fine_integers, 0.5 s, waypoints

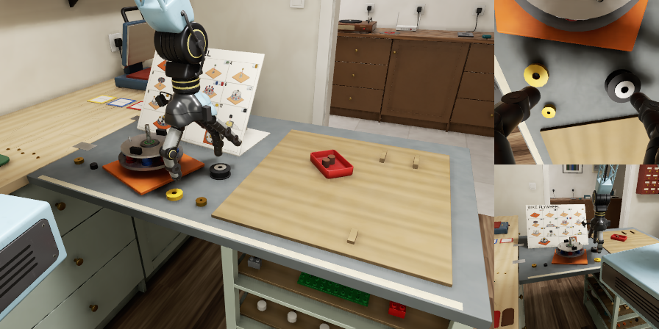R 623 -73 73, 2 0 -100, 92 -39 2, 118, tips 0 -59 176, 30 125 157, 0 82 178, -30 125 157. Camera -69 -413 474, 84 25 -48, 28 -96 -2
62335,-7272,7334,26087,17297,191,11765,0,-5915,17574,3034,12496,15676,0,8180,17810,-3034,12461,15707

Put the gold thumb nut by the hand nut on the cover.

58186,-9659,5667,26930,16110,90,10789,0,-5827,17613,3034,12514,15651,0,6949,17872,-3034,12461,15607
